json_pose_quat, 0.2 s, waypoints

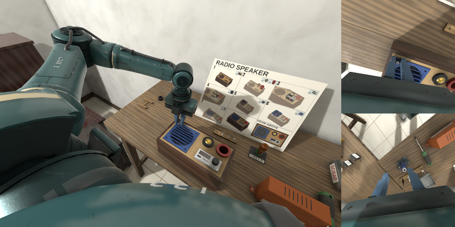R 334 -435 1063, 1 0 -100, 36 93 1, 49. L 405 239 915, 0 0 -100, 15 -99 0, 14. Base. Head 37 45. Camera 94 49 1323, 56 43 -71, 61 -80 0
{"right": {"position": [0.334, -0.435, 1.063], "rotation": [0.003, 0.185, 0.983, 0.003], "gripper": 0.049}, "left": {"position": [0.405, 0.239, 0.915], "rotation": [0.000, -0.997, -0.074, -0.001], "gripper": 0.014}, "base": [0.000, 0.000, 0.000], "head": [0.651, 0.786]}

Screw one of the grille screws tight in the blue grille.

{"left": {"position": [0.404, 0.240, 0.915], "rotation": [0.001, -0.976, -0.216, -0.001], "gripper": 0.023}}
